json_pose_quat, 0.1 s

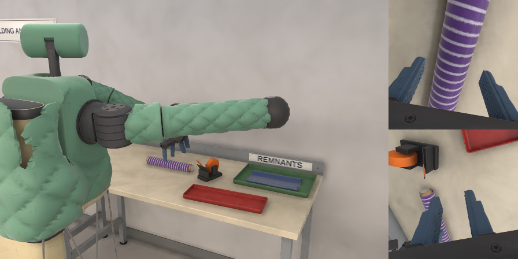R 620 -191 221, 39 1 -92, -92 -2 -39, 30. L 827 45 65, 0 0 -100, -100 -2 0, 70. Base. Camera -793 -1036 799, 84 47 -28, 49 -87 -1
{"right": {"position": [0.620, -0.191, 0.221], "rotation": [0.142, -0.701, 0.685, -0.137], "gripper": 0.030}, "left": {"position": [0.827, 0.045, 0.065], "rotation": [0.000, 0.715, -0.699, -0.001], "gripper": 0.070}, "base": [0.000, 0.000, 0.000]}

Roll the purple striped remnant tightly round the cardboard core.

{"right": {"position": [0.619, -0.191, 0.222], "rotation": [0.143, -0.701, 0.685, -0.137]}, "left": {"position": [0.827, 0.045, 0.048], "rotation": [0.001, 0.715, -0.699, -0.001]}}
